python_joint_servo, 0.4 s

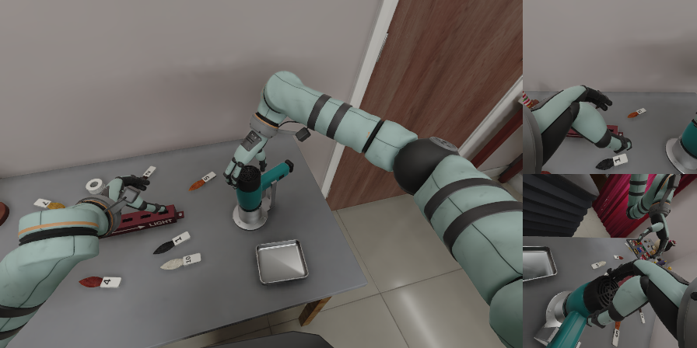R joints 70 32 -54 69 134 -99 -43, 502 -50 182, 0 -1 -100, -46 89 -1, 70, tips 13 -2 104, 18 80 105, 4 80 105. L joints 21 39 -24 138 46 -105 130, 442 153 226, 34 -54 -77, -84 -54 0, 64, tips 12 -1 104, 18 -78 105, 3 -78 105. Torso joints 280. Base. Camera 120 -13 644, 64 -11 -76, -16 -99 1
right.servo_j([1.218, 0.553, -0.946, 1.197, 2.331, -1.730, -0.754])
right.gripper.move(0.070)
right.move_thumb(0.013, -0.002, 0.104)
right.move_index(0.018, 0.080, 0.105)
right.move_middle(0.004, 0.080, 0.105)
left.servo_j([0.373, 0.681, -0.425, 2.412, 0.807, -1.825, 2.262])
left.gripper.move(0.064)
left.move_thumb(0.012, -0.001, 0.104)
left.move_index(0.018, -0.078, 0.105)
left.move_middle(0.003, -0.078, 0.105)
torso.move(0.280)
base.move(0.000, 0.000, 0.000)

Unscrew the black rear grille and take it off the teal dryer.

right.servo_j([1.121, 0.771, -1.015, 1.674, 1.655, -1.150, 0.188])
right.gripper.move(0.069)
right.move_thumb(0.013, -0.003, 0.104)
left.servo_j([0.374, 0.681, -0.426, 2.411, 0.807, -1.826, 2.262])
left.gripper.move(0.065)
left.move_thumb(0.012, 0.000, 0.105)
left.move_index(0.018, -0.077, 0.106)
left.move_middle(0.004, -0.078, 0.105)
